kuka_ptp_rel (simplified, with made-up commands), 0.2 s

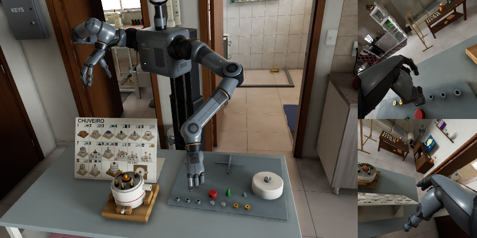R joints 92 48 -59 104 -111 94 -108, 505 24 1291, 0 0 -100, 100 0 0, 96, tips 17 -13 122, 29 106 123, 6 107 125, -18 107 121. L joints 5 77 -31 91 34 -49 78, 528 585 961, 0 1 -100, -70 -71 -1, 20, tips 17 -20 108, 26 -68 109, 6 -44 75, -13 -40 66. Torso joints 805. Camera 1138 1142 1717, -63 -61 -48, -66 74 -8

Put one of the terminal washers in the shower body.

R: PTP_REL {A1 0.03, A2 -0.03, A3 0.00, A4 0.02, A5 0.00, A6 0.04, A7 0.05}
L: PTP_REL {A1 -5.21, A2 1.52, A3 1.69, A4 -2.30, A5 0.35, A6 4.91, A7 0.89}
L: GRIP(16.5)
L: SET_thumb({thumb_x 0.0, thumb_y -2.0, thumb_z 0.1})
